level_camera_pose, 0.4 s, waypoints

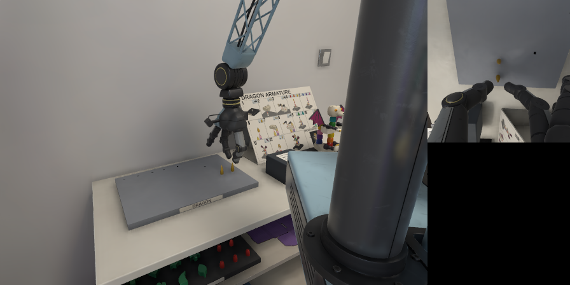R 54 329 779, 0 100 0, -47 0 88, 22, tips 0 -23 176, 30 125 157, 0 22 178, -30 125 157. Camera 409, -1 34 94, 100 4 0
R513582445500600500453500588022t500500500i500500500m500500500r500500500

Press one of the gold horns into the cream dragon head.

R513589445500600500453500588021i500499500m500499500
